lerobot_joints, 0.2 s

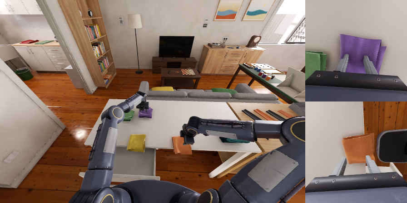R joints 37 36 52 123 -74 52 153, 414 -190 954, 20 0 -98, -98 0 -20, 56. L joints 1 79 23 36 -49 62 21, 726 127 882, 22 0 -98, -1 -100 0, 43. Torso joints 576. Base. Camera 58 4 1597, 75 4 -66, 5 -100 0
{"right_j1.pos": 36.9, "right_j2.pos": 36.4, "right_j3.pos": 52.2, "right_j4.pos": 123.1, "right_j5.pos": -73.7, "right_j6.pos": 51.9, "right_j7.pos": 153.5, "right_grip.pos": 51, "left_j1.pos": 1.0, "left_j2.pos": 78.7, "left_j3.pos": 22.7, "left_j4.pos": 36.0, "left_j5.pos": -49.2, "left_j6.pos": 61.8, "left_j7.pos": 21.3, "left_grip.pos": 39, "t1.pos": 575.8, "forward.pos": 0.0, "left.pos": 0.0, "turn_left.pos": 0.0}

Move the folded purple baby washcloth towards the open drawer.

{"right_j1.pos": 36.9, "right_j2.pos": 36.4, "right_j3.pos": 52.2, "right_j4.pos": 123.0, "right_j5.pos": -73.7, "right_j6.pos": 52.0, "right_j7.pos": 153.5, "right_grip.pos": 51, "left_j1.pos": 0.9, "left_j2.pos": 79.2, "left_j3.pos": 22.6, "left_j4.pos": 35.2, "left_j5.pos": -49.1, "left_j6.pos": 61.9, "left_j7.pos": 21.2, "left_grip.pos": 39, "t1.pos": 575.8, "forward.pos": -0.1, "left.pos": -0.1, "turn_left.pos": 0.0}
